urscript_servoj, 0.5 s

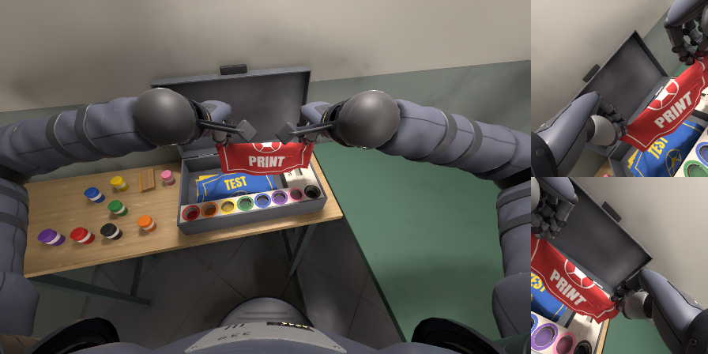R joints 80 42 -69 133 43 -93 70, 488 -97 236, 26 0 -97, 95 19 25, 0, tips 12 46 123, 23 53 126, 3 56 126, -13 47 122, -28 49 109. L joints 83 42 -72 133 45 -93 71, 489 95 237, 25 0 -97, -95 19 -25, 0, tips 15 -39 124, 21 -52 126, 4 -48 124, -12 -47 122, -28 -49 109. Torso joints 691. Base. Head 0 52. Camera 125 0 556, 62 0 -79, 0 -100 0
servoj([1.4021, 0.7313, -1.2092, 2.3292, 0.7562, -1.6312, 1.2189]) # right
rq_move(255) # right
set_thumb([0.012, 0.046, 0.123]) # right
set_index([0.023, 0.053, 0.126]) # right
set_middle([0.003, 0.056, 0.126]) # right
set_ring([-0.013, 0.047, 0.122]) # right
set_little([-0.028, 0.049, 0.109]) # right
servoj([1.4532, 0.7308, -1.2560, 2.3193, 0.7774, -1.6156, 1.2475]) # left
rq_move(255) # left
set_thumb([0.015, -0.039, 0.124]) # left
set_index([0.021, -0.052, 0.126]) # left
set_middle([0.004, -0.048, 0.124]) # left
set_ring([-0.012, -0.047, 0.122]) # left
set_little([-0.028, -0.049, 0.109]) # left
set_torso([0.691])
set_base([0.000, 0.000, 0.0000])
set_head([-0.0004, 0.9074])

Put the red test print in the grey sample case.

servoj([1.3985, 0.6452, -1.2285, 2.2300, 0.7314, -1.5813, 1.1721]) # right
set_thumb([0.020, 0.078, 0.104]) # right
set_index([0.019, 0.033, 0.116]) # right
set_middle([0.004, 0.044, 0.121]) # right
set_ring([-0.013, 0.048, 0.122]) # right
set_little([-0.028, 0.050, 0.109]) # right
servoj([1.4316, 0.8048, -1.2447, 2.3149, 0.7695, -1.5936, 1.2301]) # left
set_thumb([0.020, -0.075, 0.105]) # left
set_index([0.019, -0.029, 0.115]) # left
set_middle([0.005, -0.041, 0.120]) # left
set_base([0.000, 0.000, -0.0001])
set_head([-0.0031, 0.9068])
